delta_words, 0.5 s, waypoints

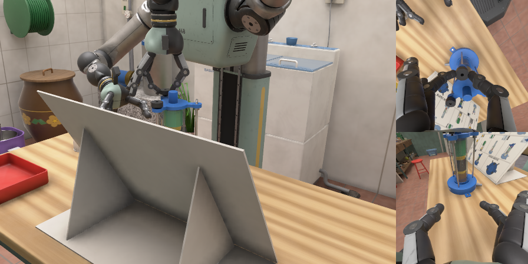R -179 344 1019, 57 35 -74, -79 0 -61, 70, tips 0 -45 145, 23 101 130, 0 43 147, -23 102 129. L -76 228 906, 1 100 0, 99 -1 13, 21, tips 0 20 145, 23 -87 141, 0 -18 146, -23 -79 145. Camera 438, 1 35 94, 100 -2 0

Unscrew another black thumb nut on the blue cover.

R right 0t500500500i500502499m500500500r500500500 L away 1 ccw 26 open 4t500502500i500500500m500498500r500498499
